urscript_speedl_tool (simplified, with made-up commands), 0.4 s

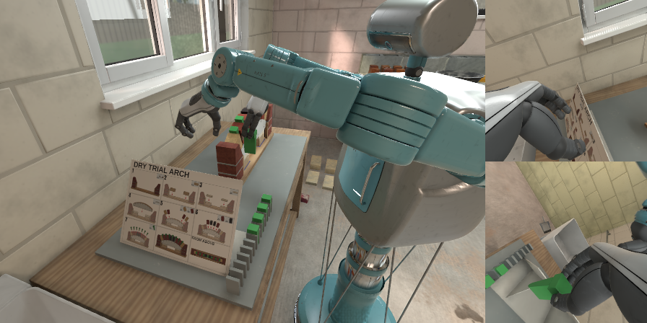R 18 295 686, -28 95 12, -33 2 -95, 25, tips 15 27 124, 21 66 125, 5 67 125. L -109 251 592, 5 92 40, 99 1 -15, 50, tips 15 -15 124, 21 -79 125, 4 -79 125. Base. Camera 709, -1 50 86, 100 2 0

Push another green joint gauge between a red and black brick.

right: speedl(in_tool([-0.086, -0.218, 0.017, 0.04, 0.00, -0.02]), a=5)
right: rq_move(230)
right: set_thumb([0.002, -0.003, 0.001])
right: set_index([0.001, 0.002, 0.002])
right: set_middle([0.000, 0.000, 0.000])
left: speedl(in_tool([0.000, 0.000, 0.000, 0.00, 0.00, 0.00]), a=5)
left: rq_move(123)
left: set_thumb([0.000, 0.000, 0.000])
left: set_index([0.000, 0.000, 0.000])
left: set_middle([0.000, 0.000, 0.000])
set_base([0.000, 0.000, 0.000])
